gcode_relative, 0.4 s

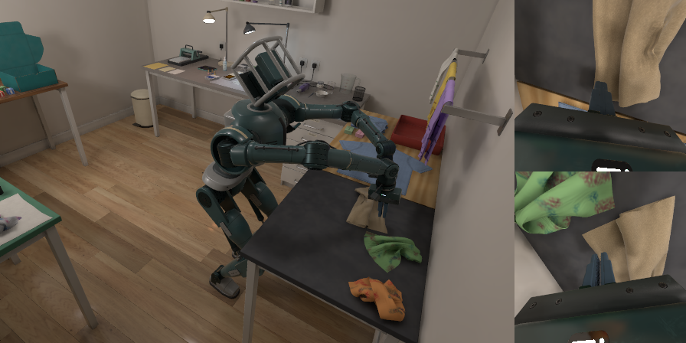R 603 25 817, 20 3 -98, -98 1 -20, 5. L 569 197 803, 21 -2 -98, -98 0 -21, 0. Base. Camera 576 -1010 1592, -39 73 -57, 86 50 6

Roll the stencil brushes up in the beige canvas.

T1 G91 G1 X6.8 Y2.2 Z-32.0 A-0.9 B-0.6 C-0.3 S0.0
T2 G91 G1 X1.1 Y-2.5 Z-21.6 A0.7 B-0.1 C0.0 S0.0
